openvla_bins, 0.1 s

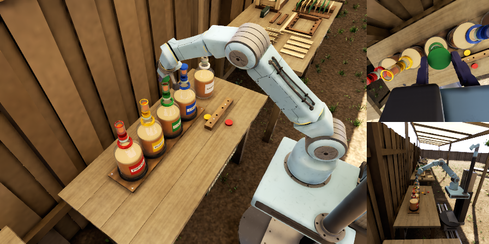R -97 -191 1096, -30 36 88, 72 -53 46, 41. Base. Camera 1050, -3 -67 -74

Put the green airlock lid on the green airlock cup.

129 130 130 128 128 128 98 128 128 128
